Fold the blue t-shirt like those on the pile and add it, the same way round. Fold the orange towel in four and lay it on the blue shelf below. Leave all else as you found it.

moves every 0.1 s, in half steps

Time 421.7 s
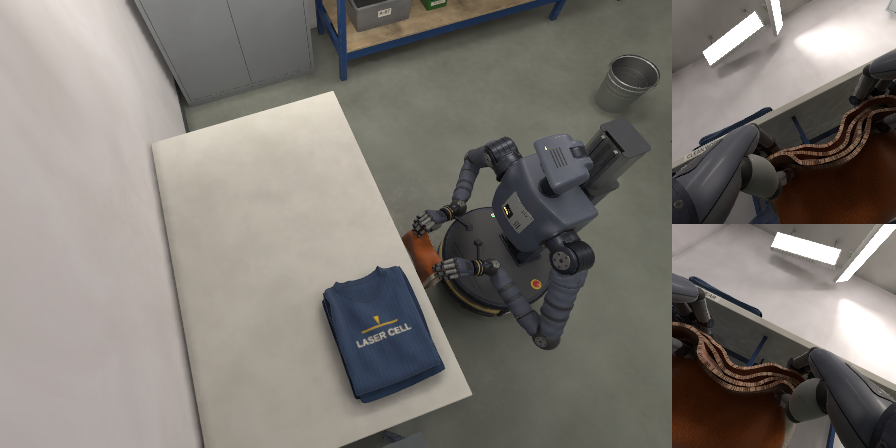C564 R569867415424536445465407487005t518543622i523562625m504563625r488558622l473559609e645887518 L582867380407536494535593513005t514461623i516440625m504441625r488446622l473445609e677879317

Re417472535
Re419470528
Re423468521
Re426468515
Re428468511
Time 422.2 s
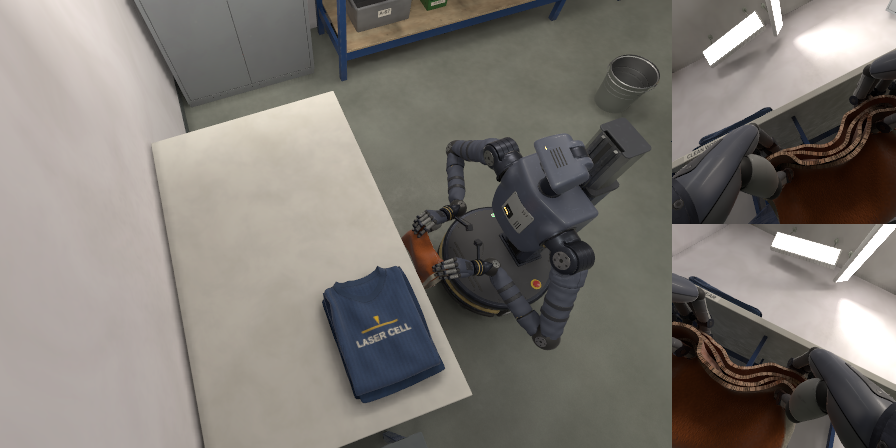C564 R569867415424536445465407487005t518543622i523562625m504563625r488558622l473559609e623879525 L582867380407536494535593513005t514461623i516440625m504441625r488446622l473445609e677879317

Re431466505
Re435464501
Re438466498
Re441466496
R502500496e449472490 L503500497
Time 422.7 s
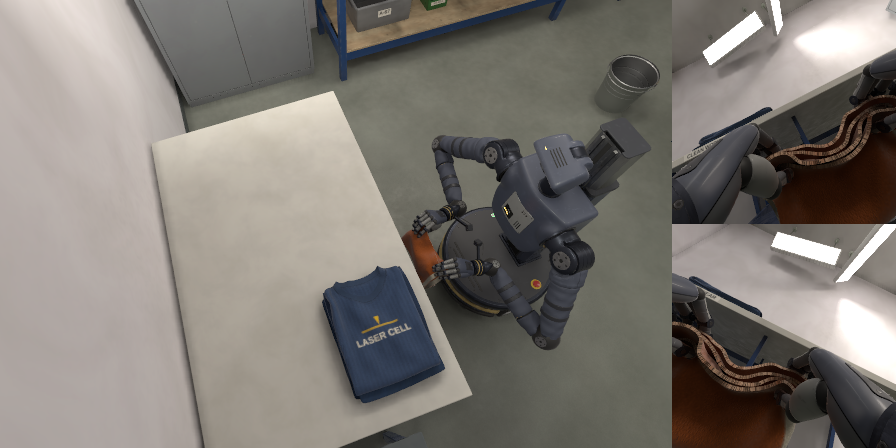C564 R569867415424536445465407487005t518543622i523562625m504563625r488558622l473559609e605869526 L582867380407536494535593513005t514461623i516440625m504441625r488446622l473445609e677879317

R505500485e471494481 L506498486
R508500473 L508500476
R509500469 L508500468
R508500465 L508500465
R507498461 L507498461
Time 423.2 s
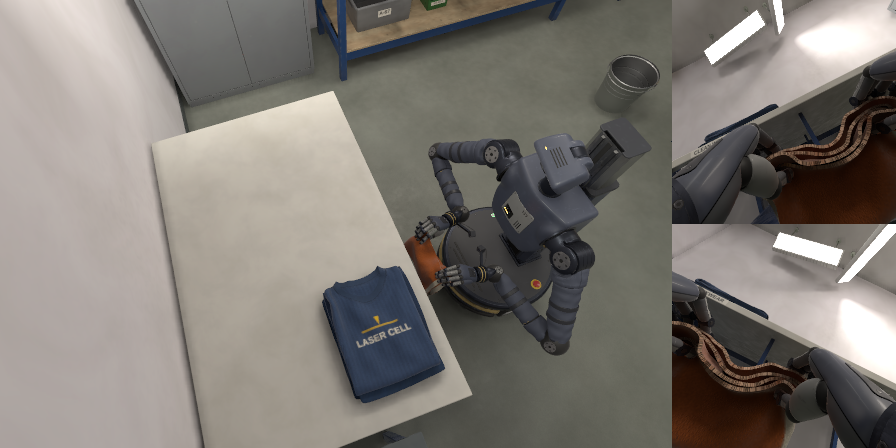C564 R571867407424536446465407487005t518543622i523562625m504563625r488558622l473559609e601873518 L584867373407536494535593513005t514461623i516440625m504441625r488446622l473445609e682875312

R507498458 L507500458
R505500456 L505500453
R504500452 L504500452
R501500449 L500500450
R498500449 L497500448
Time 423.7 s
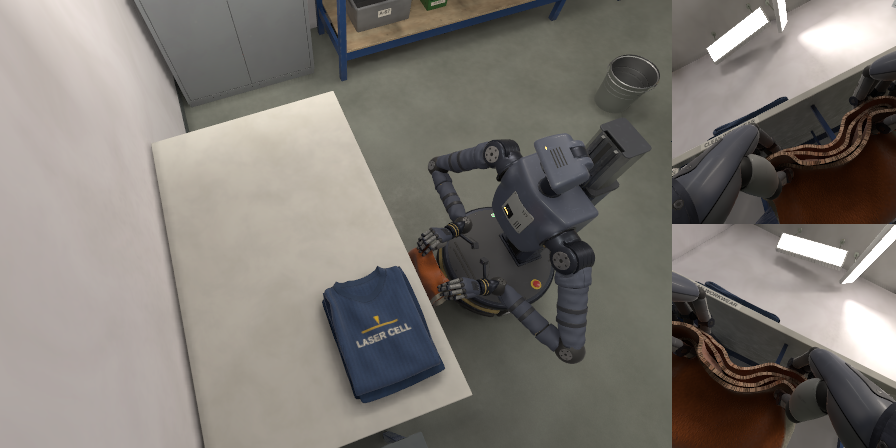C564 R572867394424536446465407487005t518543622i523562625m504563625r488558622l473559609e601880505 L585867359407536494535593513005t514461623i516440625m504441625r488446622l473445609e688865304

R496500449e489516447 L496498446e515454469
R494500448e487512446 L494498445497500500500
R494500448 L491500445
R491500445 L490500446500500500500
R487500443 L486498444
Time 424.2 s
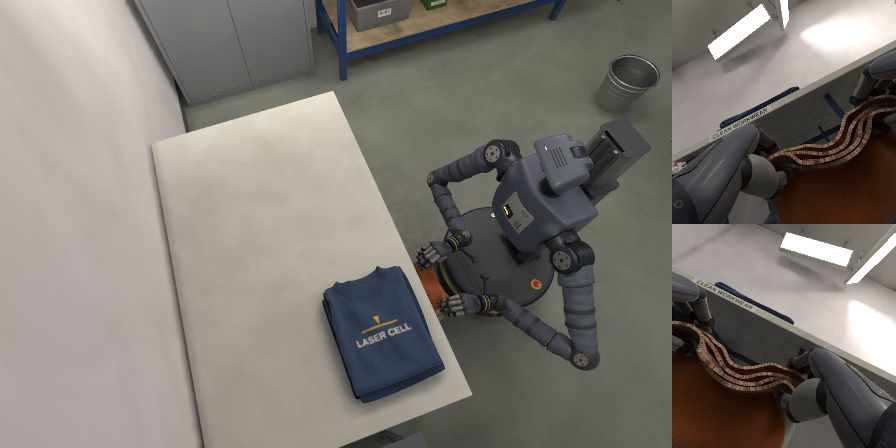C564 R570867379424536446465407487005t518543622i523562625m504563625r488558622l473559609e599884489 L583867344407536494535593512005t515461623i516440625m504441625r488446622l473445609e693853297

R480500442 L480500442501500499500
R473500437501500499500 L472500436
R463500433 L465500431
R456500431500500497500e482486437 L458500430500500497500
R454500434e479482440 L452500432
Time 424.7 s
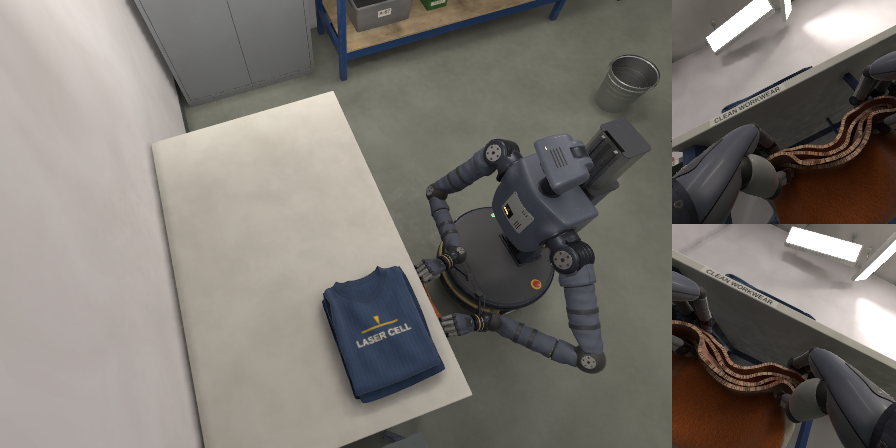C564 R561868361425538446463408487005t518543622i523562625m504563625r488558622l473559609e596883472 L573867326408538494537592513005t515461623i516440625m504441625r488446622l473445609e693847294

R448500439500498497500 L448500436
R445502445 L445502445501498499500t505467483
R445500453501500499500 L443500455502498496500
R443500463502500496500 L444500462502500496500e463508502
R444500470 L446500469e459510503
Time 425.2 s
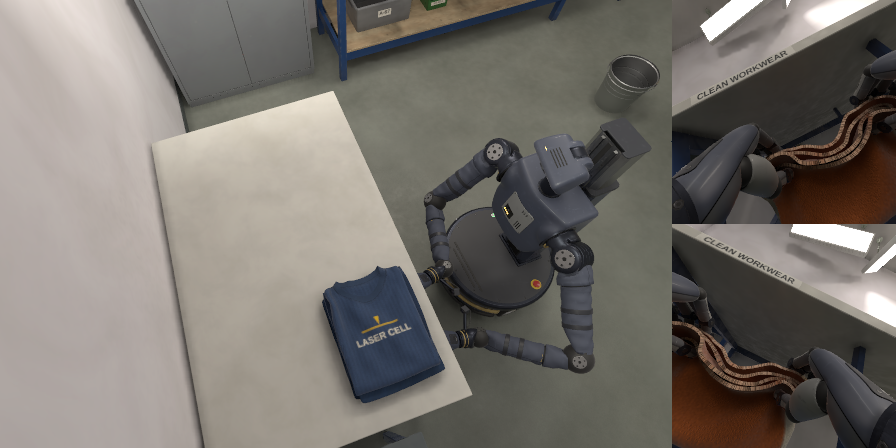C564 R545868348426540446461409486005t518543622i523562625m504563625r488558622l473559609e591878459 L558868312408540495539591514005t514460623i516440625m504441625r488446622l473445609e685849294

R445504475501500499500t502528485 L445502475500500497500
R445504477501500499500 L445504477
R445504477500500497500 L447504476501498499500
R448506478502500496500e485474473 L448506478503498497500
R450506479i497480492e485472473 L450506479502500496500
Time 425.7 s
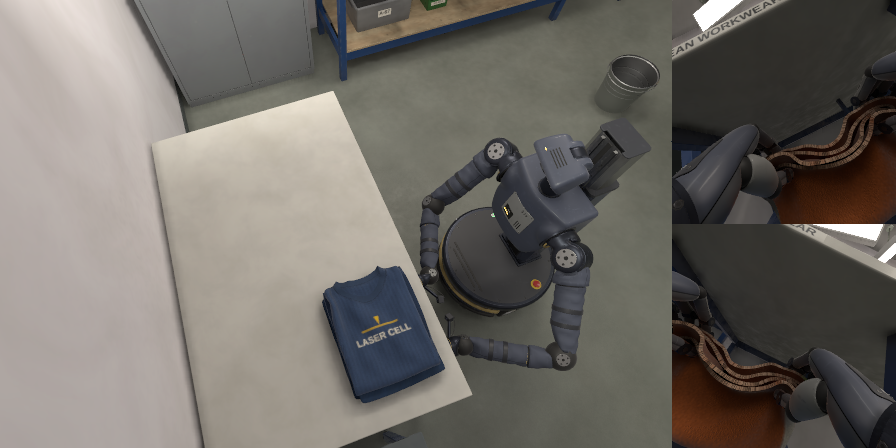C564 R530870341427542446459410485005t518543622i523562625m504563625r488558622l473559609e588872452 L543869306409542495541590515005t514460623i516440625m504441625r488446622l473445609e674853297

R451506480501500499500e488474473 L452508482
R452508482500500497500e485468473 L452508482
R455508482500500497500e481462471 L455508482501500499500
R458508485l500499500e482460473 L458506482502500496500
R461508485501500499500e485462473 L459506483
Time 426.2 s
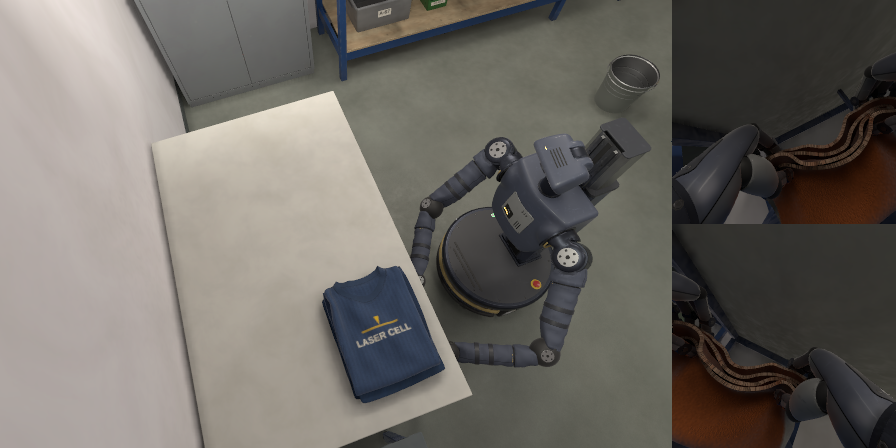C564 R518872336428544446458411485005t517543622i523562625m504563625r488558622l473559609e583863444 L530871301410544496543589515005t514461623i516440625m504441625r488446622l473445609e662855300

R462506486502500496500e488462470 L462506486
R464506488e494464470 L466508488
R469504488e499468467 L469506488500498497500
R472506488 L471506489
R476504492501500499500 L476504492i504522491
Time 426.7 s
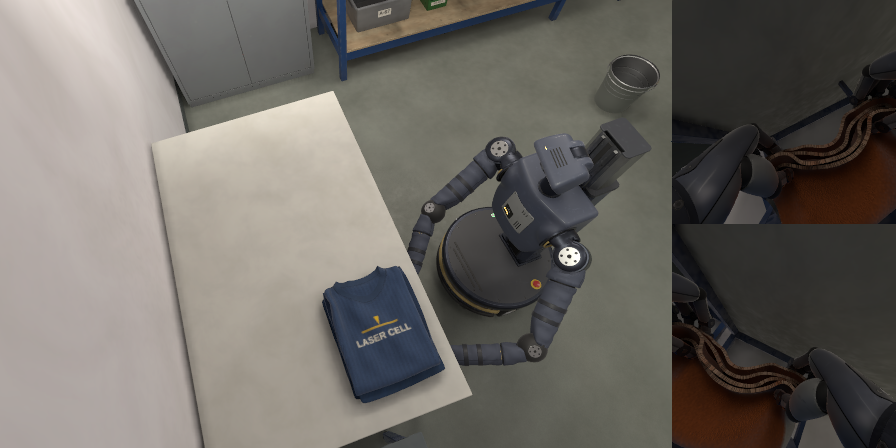C564 R509874332428545447456412484005t517543622i523562625m504563625r488558622l473558609e583854435 L521873297411546495544588515005t515461623i517440625m504441625r488446622l473445609e652854304

R489502497 L487500495
Lm500511495
Lt502466482r500502499l500501500
Li491519492
L501500499
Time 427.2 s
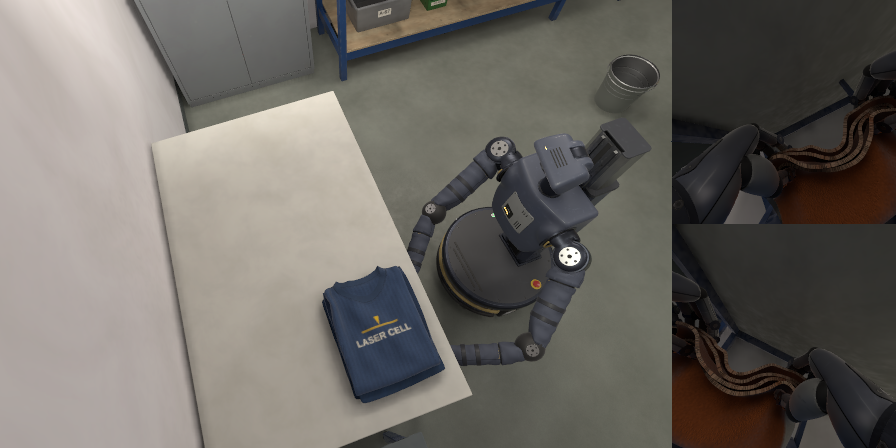C564 R508874332429546447456412484005t517543622i523562625m504563625r488558622l473558609e583853433 L520873297411546495544588516004t518461623i528442625m503441625r487446622l473446609e650854304

hold
Li492521491
hold
Lr500502500
Li497523490
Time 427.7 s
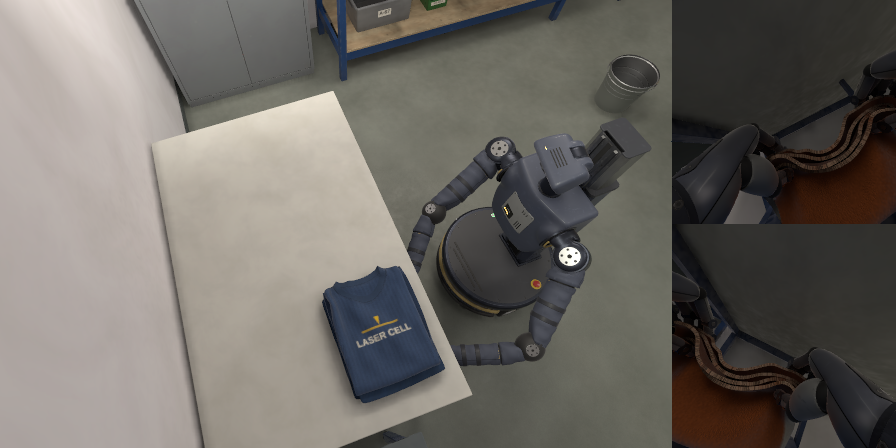C564 R508874332429546447456412484005t517543622i523562625m504563625r488558622l473558609e583853433 L520874297411546495544588516004t515460623i522441626m503441625r487447622l473446609e650854304

hold
hold
hold
hold
hold
hold
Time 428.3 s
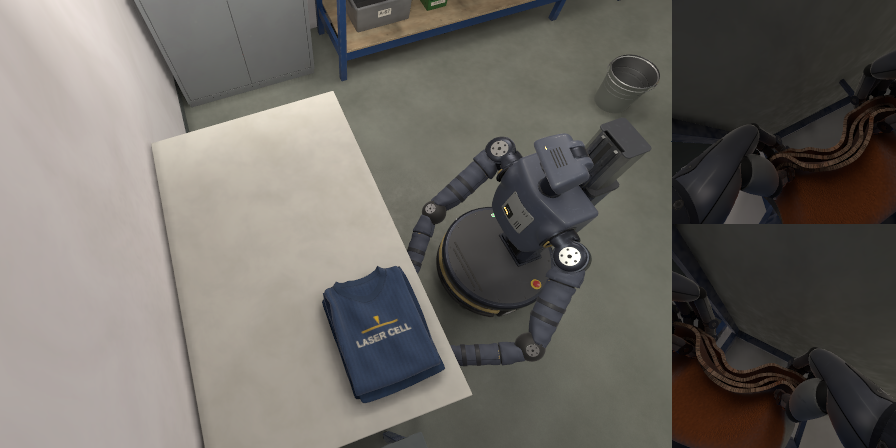C564 R508874332429546447456412484005t517543622i523562625m504563625r488558622l473558609e583853433 L520874297411546495544588516004t517460623i525441626m503441625r487447622l473446609e650854304

hold
R500504500 L500504500
R500508500 L500510500
R500512500 L501512501
R501512501 L501512501500502500500
R501512501499500501500 L501514501e493488496
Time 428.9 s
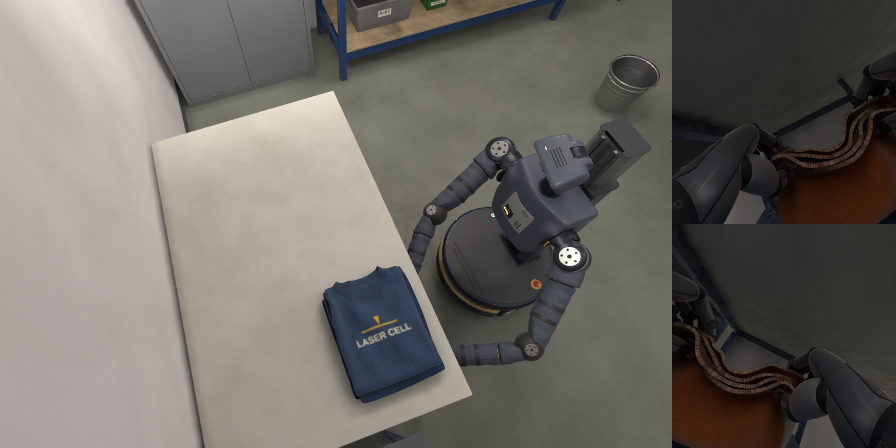C564 R508876332429546447456412484005t517543622i523562625m504563625r488558622l473558609e584854432 L521876297411546496545588515004t517460623i525441626m503441625r487447622l473446609e650854305

R503514500 L503514500e489476491
R504514502 L507514499e493480493
R508514503501500499500 L508514500e499490496
R513514505 L513514505501500499500e507498496
R515514507500500497500 L518514505503500497500
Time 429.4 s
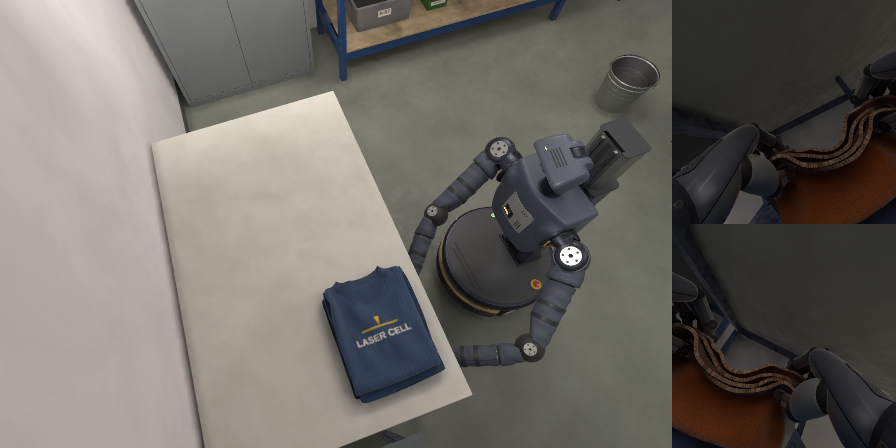C564 R510880333429546447456412484005t517543622i523562625m504563625r488558622l473558609e585856432 L523880297411546496545588516004t517460623i525441626m503441625r487447622l473446609e649851303

R521512510502500496500 L522514506502500496500
R525514512502500496500 L525514509502500496500
R525516509502500496500 L525516509502500496500
R525516509503500494500 L525516509500500494500
R527518511502500493500 L528518509502500493500
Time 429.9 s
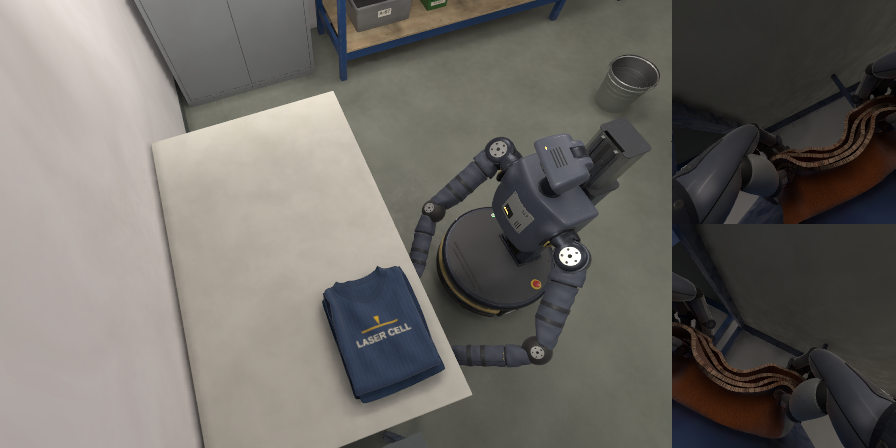C564 R516885336431550448452414482005t517543622i523562625m504563625r488558622l473558609e584861439 L529885299413549496548586517004t517461624i525441626m503441625r487447622l473446609e656852301

R525518512500500494500e495512521 L528518509503500494500
R527518511502500496500 L527516508503500494500
R525516509503500494500r500499499 L525516509503500494500
R525516509503500494500 L525516509500502494500
R522516509503500494500r500499500 L524518508500502494500
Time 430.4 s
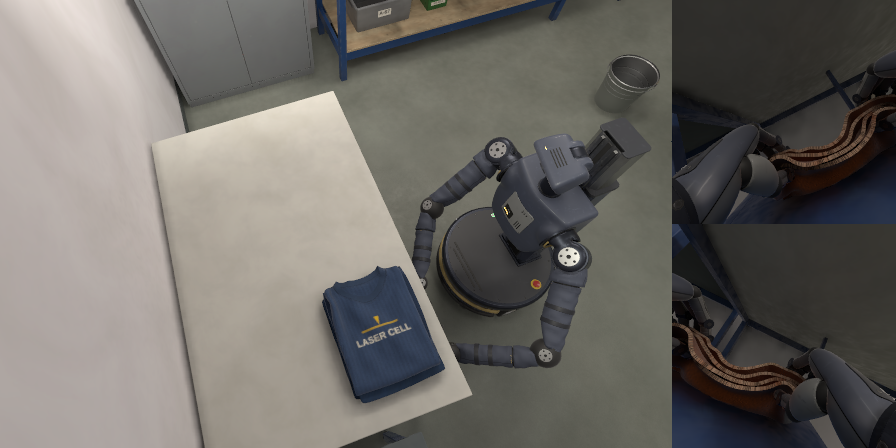C564 R524890339433554449448417481005t517542622i523562625m504563625r488557621l473558609e584864444 L537890302416554498553583519004t517461624i525442626m503441625r487447622l473446609e662852299

R521516508502500496500 L521516508502500496500
R520514506502500496500 L520514506502500496500
R518514508502500496500i497480492 L520512506502500496500
R517514509502500496500 L517512506502500496500
R515512507502500496500 L515510505502500496500m502511495
